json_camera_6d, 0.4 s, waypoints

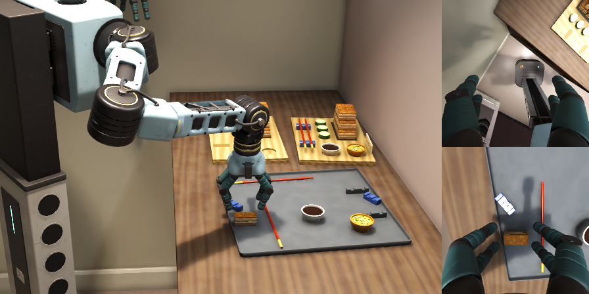R 54 121 1469, -2 86 50, 100 -1 6, 55, tips 19 -36 131, 19 36 131, -19 36 131, -19 -36 131. L -272 -402 1910, -2 91 42, 65 33 -69, 112, tips 19 66 131, 19 -66 131, -19 -66 131, -19 66 131. Base. Camera 789, 2 -90 -43
{"right": {"position": [0.054, 0.121, 1.469], "rotation": [-0.055, -0.504, 0.862, 0.998, -0.009, 0.059], "gripper": 0.055, "thumb": [0.019, -0.036, 0.131], "index": [0.019, 0.036, 0.131], "middle": [-0.019, 0.036, 0.131], "ring": [-0.019, -0.036, 0.131]}, "left": {"position": [-0.272, -0.402, 1.910], "rotation": [0.762, -0.263, 0.591, 0.647, 0.334, -0.685], "gripper": 0.112, "thumb": [0.019, 0.066, 0.131], "index": [0.019, -0.066, 0.131], "middle": [-0.019, -0.066, 0.131], "ring": [-0.019, 0.066, 0.131]}, "base": [0.000, 0.000, 0.000]}

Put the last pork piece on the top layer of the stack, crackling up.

{"right": {"position": [0.055, 0.135, 1.475], "rotation": [-0.056, -0.503, 0.862, 0.998, -0.008, 0.060], "gripper": 0.055, "thumb": [0.019, -0.036, 0.131], "index": [0.019, 0.035, 0.131], "middle": [-0.019, 0.036, 0.131], "ring": [-0.019, -0.035, 0.131]}, "left": {"position": [-0.272, -0.402, 1.909], "rotation": [0.762, -0.264, 0.591, 0.647, 0.334, -0.686], "gripper": 0.112, "thumb": [0.019, 0.066, 0.131], "index": [0.019, -0.066, 0.131], "middle": [-0.019, -0.066, 0.131], "ring": [-0.019, 0.066, 0.131]}, "base": [0.000, 0.000, 0.000]}
